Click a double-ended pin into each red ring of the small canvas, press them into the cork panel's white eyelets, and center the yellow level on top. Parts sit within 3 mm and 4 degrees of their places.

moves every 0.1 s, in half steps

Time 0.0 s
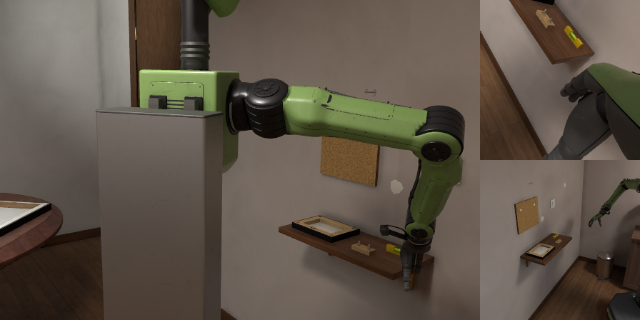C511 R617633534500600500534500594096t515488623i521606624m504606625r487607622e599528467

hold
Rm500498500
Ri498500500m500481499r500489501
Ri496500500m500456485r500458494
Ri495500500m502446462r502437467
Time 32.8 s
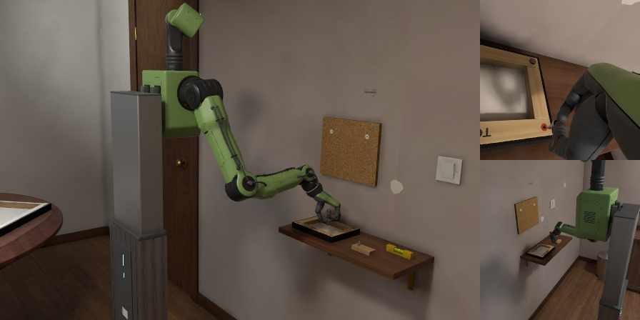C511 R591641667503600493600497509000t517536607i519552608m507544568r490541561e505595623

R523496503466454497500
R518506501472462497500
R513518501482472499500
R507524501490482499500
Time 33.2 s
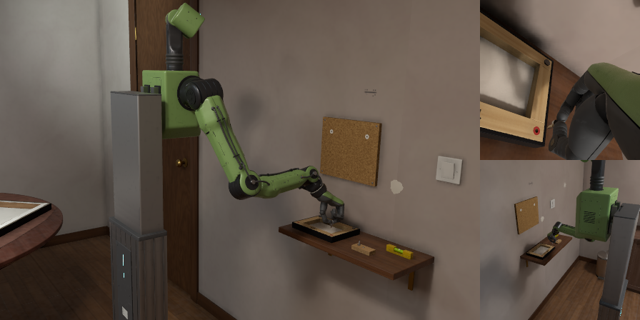C511 R594643667508597477594500534000t518536606i519552608m507544568r490541561e508594626

R501524499
R499518499500496500500
R497510500
hold
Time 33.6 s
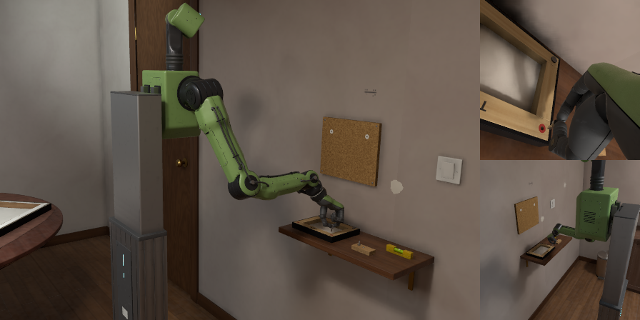C511 R594646667509597476593500537000t518536606i519552608m507544568r490541561e507595627

hold
hold
R500502500501496496500
R501504499504492490500
R501504499504490487500
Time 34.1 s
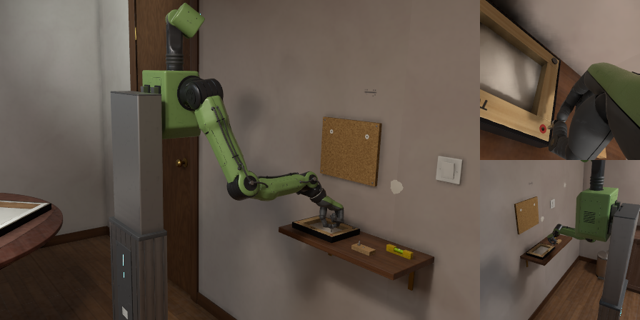C511 R595647667513597478592497540000t518536606i519552608m507544568r490541561e506595626

R500504500506490489500
R499502501506490489500
R497502500506490489500
R499500499504494493500
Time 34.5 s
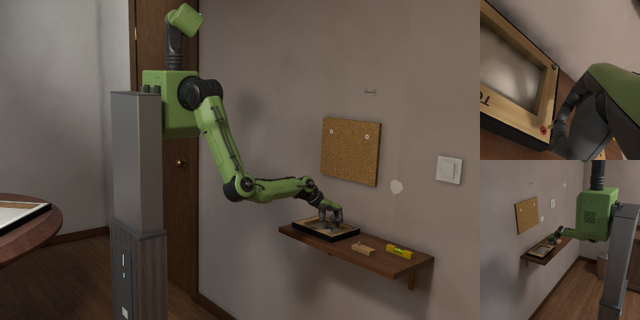C511 R595647667523596482588487546000t518536606i519552608m507544568r490541561e503595622

hold
hold
R500500503500500500500
hold
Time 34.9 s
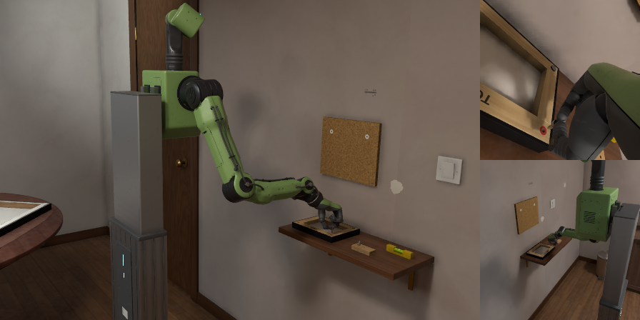C511 R595647667524596483587486546000t518536606i519552608m507544568r490541561e502595621

R500500500
R499502499501500499500
R499506499503500497500
R499508499
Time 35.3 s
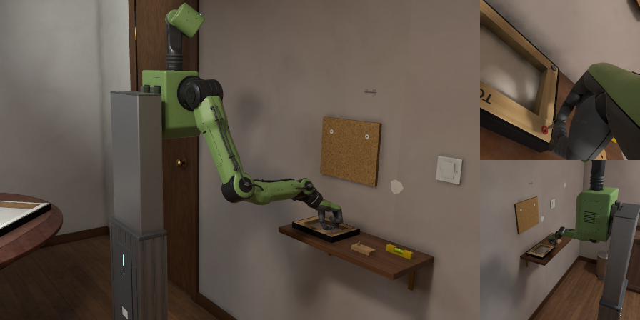C511 R595648667525596485587484546000t518536606i519552608m507544568r490541561e502595621

R500506500501500499500
R499508501t500502500
R499512501500498500500
R500510500
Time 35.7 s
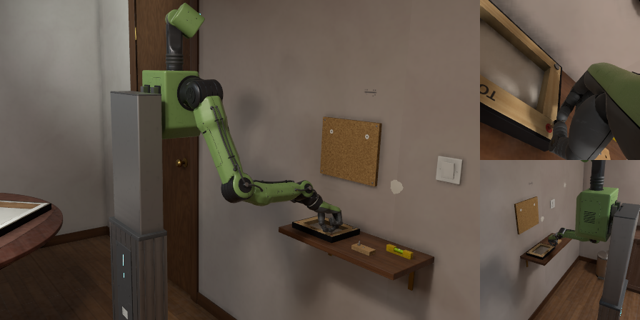C511 R595650667526596485587484547000t517536606i519552608m507544568r490541561e502596621

R500504500
hold
hold
R501508499t500503499i500497498
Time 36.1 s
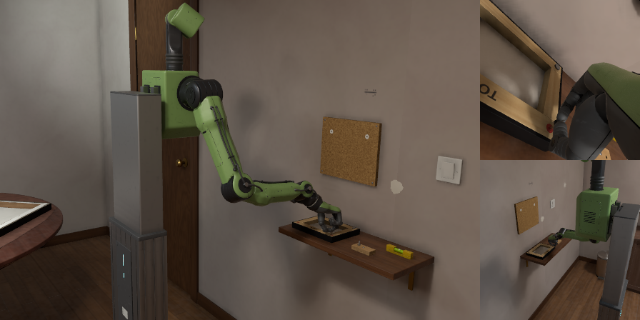C511 R595650667526596486587484547000t517536606i519552608m507544568r490541561e502596621

R500512497i501496498m500500498r500500498
R500516494
R501518493m500500497r500501498
R501522490t501503499r500501498
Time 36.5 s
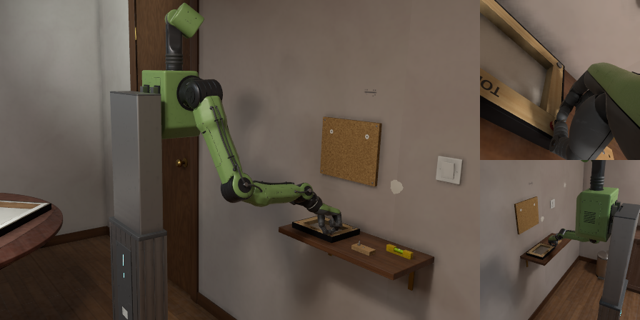C511 R595652667526595486586483547000t517537605i520552607m507544566r490542559e502596621

R501526487
R500530486499500501500m500501499
R500532486
hold
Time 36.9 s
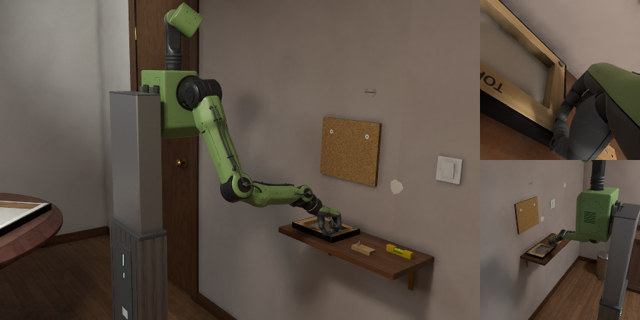C511 R595653667527595487586482548000t517537604i520553606m507545564r490542557e501596622

R500528486497500503500
R501528487
hold
R500524489i500496500
R500508494t500501500i500499500
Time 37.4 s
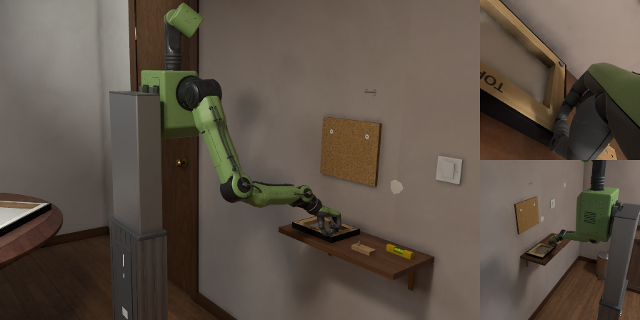C511 R594653667527595487586482548000t517537604i519553606m507545564r490542557e501596622

R500492500t500499500i500501500
R501484501499502501500t500497500i500502500
R503476503t500496501i500503500
R501468501500504500500t500495501i500504500
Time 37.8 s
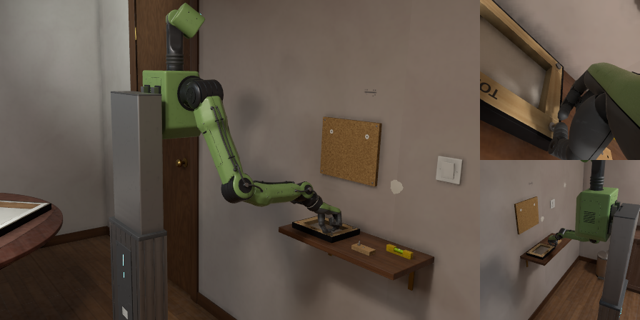C511 R595650667526596485587484547002t517534605i519556606m507545564r490542557e501596621

R504462499500506500500t500497501i499507501m500499504r500499504
R514452491500512503500t501498501i499506501m500500506r500499505
R527446481499520504500i499504501m500500506r500499505
R552456459499534510500m500500505r500499505
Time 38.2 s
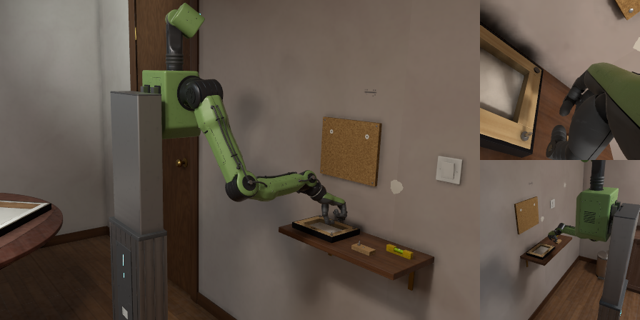C511 R599640664521596483592486537007t518531606i518563607m507544571r490541563e505594620

R574476436499548516500i499501500m500499504
R583492422502556518500
R577504419502552518500
R553524437502534513500
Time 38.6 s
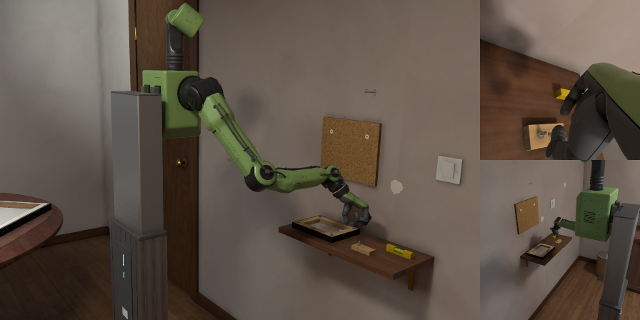C511 R614640649501598479600499500007t518531606i518563607m507543574r490540566e521586626

R527540462501514507500
R506542483500500503500
R499532493500494500500
R497520497
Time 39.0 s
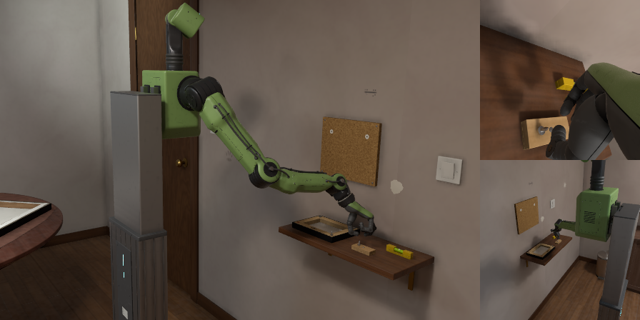C511 R616647645499598479600501499007t518531606i518563607m507543574r490540566e525584629

hold
hold
hold
R499510501500496497500
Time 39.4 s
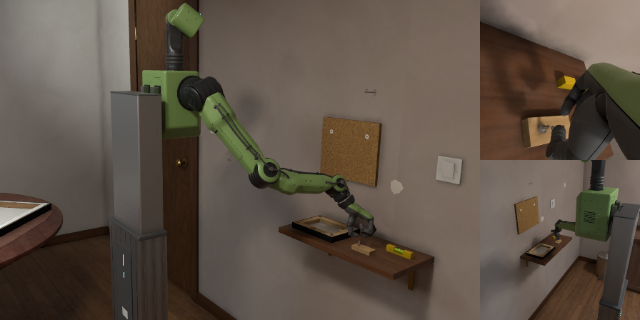C511 R616648645500598479600500500007t518531606i518563607m507543574r490540566e524584629

R497522503500492497500
R497528503500494500500
R500522500500496500500
R501516501500496500500
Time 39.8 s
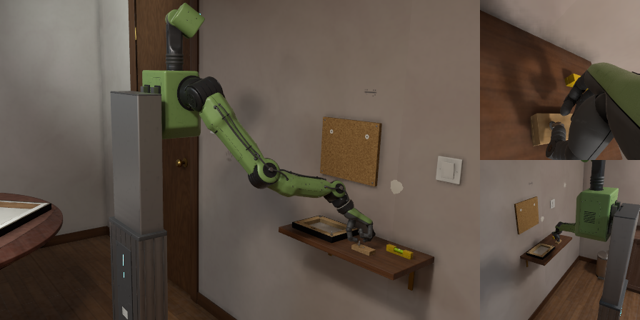C511 R616653646501598479600500504007t518531606i518563607m507543574r490540566e524585630

R499512501
hold
hold
R500500500t500504500i501496500
hold
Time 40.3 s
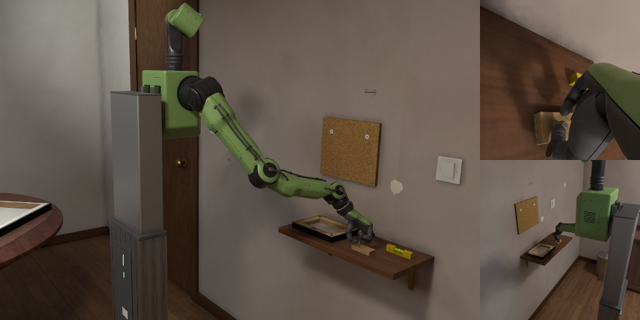C511 R616654646501598479600500505006t518532606i518563607m507543574r490540566e524585631

Rt500504500i501495500
Ri500495500
Ri500495500
Rt500501500i500495500
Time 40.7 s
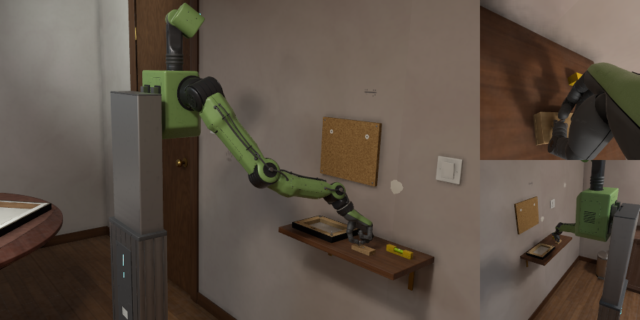C511 R616654646501598479600500505000t518536606i519556608m507543574r490540566e524585631

Rt500502500i501495500
Rt500503500
Rt500500499i500499499
Rt500501498m500500498r500500498
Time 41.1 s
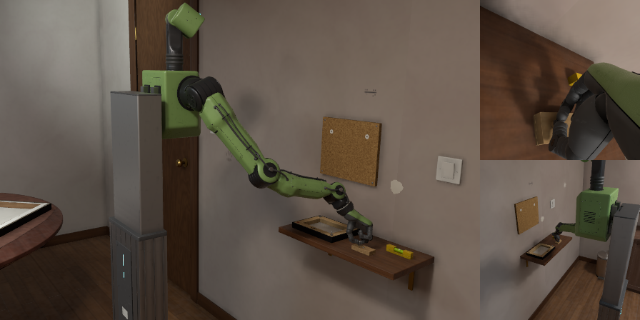C511 R616654646501598479600500505000t518536606i519553608m507543574r490540566e524585631

Rt500503499i500497499m500500497r500500497
Rm500500497r500500497
Rm500500497r500500497
Rr500501498
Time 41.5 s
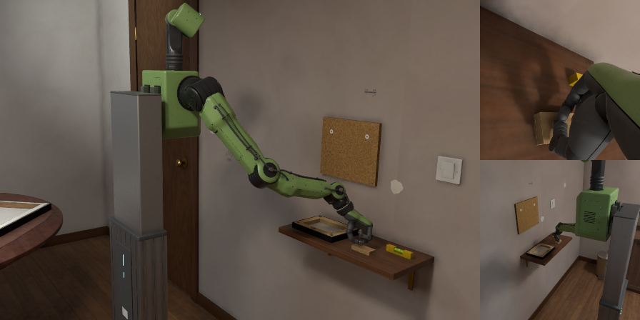C511 R616654646501598479600500505000t517537606i519553608m507544570r490541562e524585631

Rm500500498
Ri501498498
R500494500
R500486500500502500500
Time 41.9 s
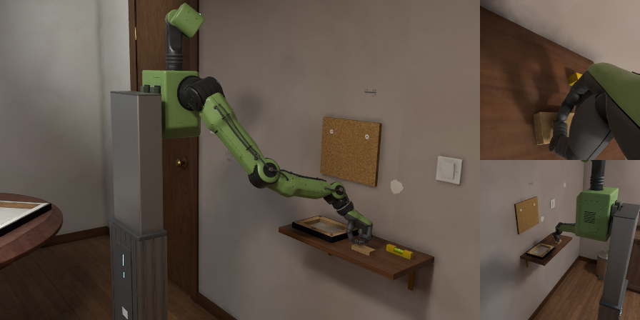C511 R616654646501598479600500505000t517537606i519553608m507544568r490541561e524585631

R500478500500504500500
R499474499500506500500
R500468500500506500500
R497462506500506500500
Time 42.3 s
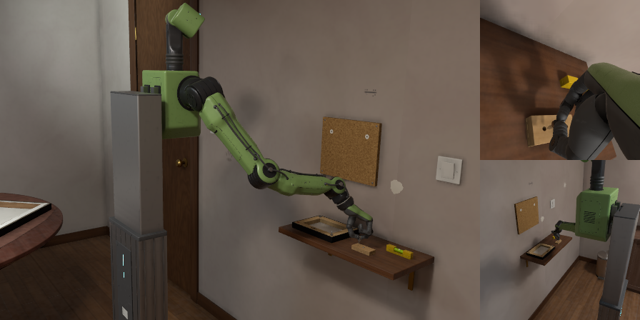C511 R616649646500598479600500501000t517537606i520553608m507544568r490541561e524585629

R479466530500496500500
R457474558499482499500
R434488581500470497500
R423496593501464499500
